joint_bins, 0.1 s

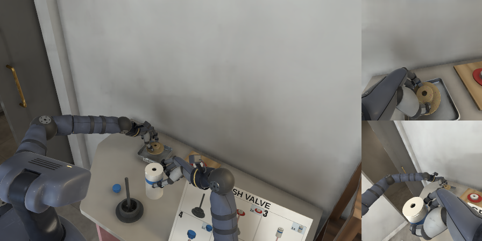R joints 53 25 -10 117 -80 94 -124, 389 -64 331, -53 66 -53, 78 63 0, 32, tips 20 14 124, 14 78 125, 6 45 63, -10 43 56, -22 41 51. L joints 95 38 -113 73 78 -32 69, 726 202 64, 10 -41 -91, -97 -24 0, 26, tips 15 -19 124, 15 -74 125, 6 -45 63, -10 -42 56, -22 -41 51. Torso joints 667. Base. Camera -128 -455 1078, 67 41 -63, 55 -84 4

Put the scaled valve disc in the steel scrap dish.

128 128 128 128 128 128 128 45 128 128 128 128 128 128 128 128 128 128 128 128 128 128 128 125 127 128 127 124 130 131 27 128 128 128 128 128 128 128 128 128 128 128 128 128 128 128 128 128 128 128
